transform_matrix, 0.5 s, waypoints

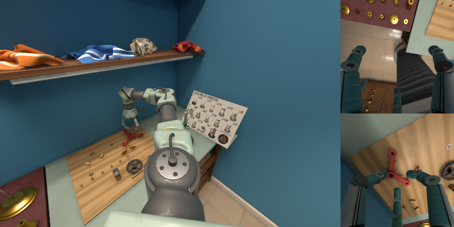R 353 -700 126, -1 1 -100, 8 100 0, 48, tips 0 -32 147, 28 16 147, -27 16 147. L 452 -29 326, 0 0 -100, 0 -100 0, 142, tips 0 82 147, 71 -41 147, -71 -41 147. Base. Head -84 32. Camera 35 -93 636, 9 -84 -53, -99 -10 0
right matrix: -0.996 0.084 -0.009 0.353 0.083 0.996 0.005 -0.700 0.009 0.004 -1.000 0.126; gripper: 0.048; thumb: 0.000 -0.032 0.147; index: 0.028 0.016 0.147; middle: -0.027 0.016 0.147
left matrix: 1.000 0.002 -0.002 0.452 0.002 -1.000 0.001 -0.029 -0.002 -0.001 -1.000 0.326; gripper: 0.142; thumb: 0.000 0.082 0.147; index: 0.071 -0.041 0.147; middle: -0.071 -0.041 0.147
base: 0.000 0.000 0.000
head: -1.466 0.560

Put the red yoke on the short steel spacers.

right matrix: -0.985 0.171 -0.001 0.393 0.171 0.985 -0.001 -0.706 0.001 -0.001 -1.000 0.070
left matrix: 1.000 0.001 -0.003 0.451 0.001 -1.000 0.001 -0.029 -0.003 -0.001 -1.000 0.325
